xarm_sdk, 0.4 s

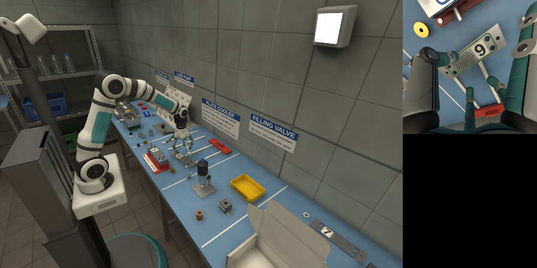R 541 151 95, 0 0 -100, 96 29 0, 73, tips 0 -44 147, 112 -36 131, 26 36 147, -27 37 147, -111 -36 131. Base. Camera 187 -791 786, 40 76 -51, 89 -46 0
arm.set_servo_cartesian([541.1, 150.5, 94.8, 180.0, -0.2, 107.1])
arm.set_gripper_position(394)
arm.move_thumb(0.0, -44.4, 146.7)
arm.move_index(111.5, -35.9, 130.5)
arm.move_middle(25.9, 36.0, 146.5)
arm.move_ring(-26.5, 36.5, 147.0)
arm.move_little(-111.2, -36.5, 130.6)
base.move(0.0, 0.0, 0.0)

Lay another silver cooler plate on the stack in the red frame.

arm.set_servo_cartesian([545.0, 151.2, 57.8, 180.0, -0.1, 108.1])
arm.move_thumb(0.0, -44.2, 146.8)
arm.move_index(113.2, -36.4, 129.3)
arm.move_middle(26.5, 36.3, 146.7)
arm.move_ring(-26.6, 36.4, 146.5)
arm.move_little(-112.8, -37.1, 129.0)
base.move(0.0, -0.1, 0.0)
